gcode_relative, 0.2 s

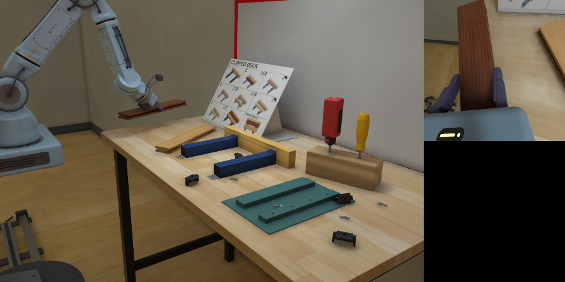R 583 -35 97, 75 25 -61, 31 -95 0, 60. Base. Camera -51 -1401 431, 52 80 -31, 84 -54 0

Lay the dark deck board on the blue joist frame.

G91 G1 X1.2 Y-18.4 Z20.4 A-0.2 B0.1 C-5.7 S49.9
